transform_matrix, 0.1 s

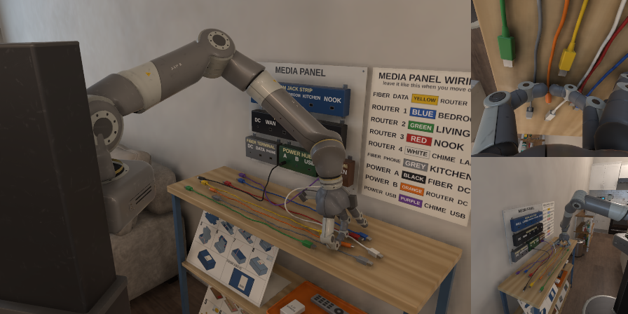R 378 -526 4, -5 -17 -98, 91 -41 3, 1, tips 0 -15 158, 30 124 157, 0 9 160, -30 120 161. Base. Camera -561 -465 582, 92 23 -33, 23 -97 -3
matrix: 0.413 0.909 -0.046 0.378 0.893 -0.415 -0.172 -0.526 -0.176 0.030 -0.984 0.004; gripper: 0.001; thumb: 0.000 -0.015 0.158; index: 0.030 0.124 0.157; middle: 0.000 0.009 0.160; ring: -0.030 0.120 0.161
base: 0.000 0.000 0.000

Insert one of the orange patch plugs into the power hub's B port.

matrix: 0.414 0.909 -0.044 0.379 0.893 -0.415 -0.173 -0.526 -0.176 0.033 -0.984 0.003; gripper: 0.000; thumb: 0.000 0.001 0.149; index: 0.030 0.115 0.165; middle: 0.000 -0.015 0.144; ring: -0.030 0.115 0.165
